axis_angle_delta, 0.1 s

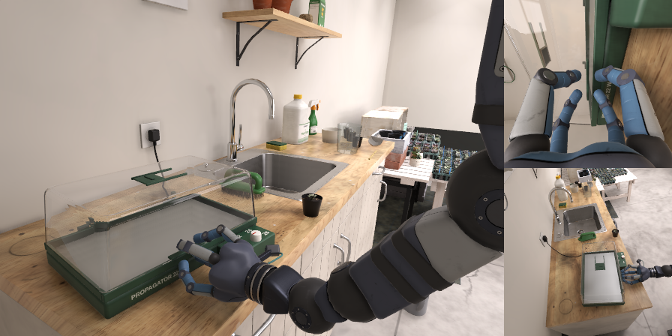R 385 111 63, 96 28 -8, -25 67 -70, 35, tips 0 -25 147, 25 0 147, 0 25 146, -25 0 146. Base. Camera -109 329 388, 78 -55 -29, -57 -82 3

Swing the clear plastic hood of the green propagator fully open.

position: 0.5 0.1 0.2; rotation: -0.15 0.99 -0.03 0.2; gripper: 3.4; thumb: 0.0 0.0 -0.1; index: 0.0 0.0 0.0; middle: 0.0 0.0 0.0; ring: 0.0 0.0 0.0
base: 0.0 0.0 0.0
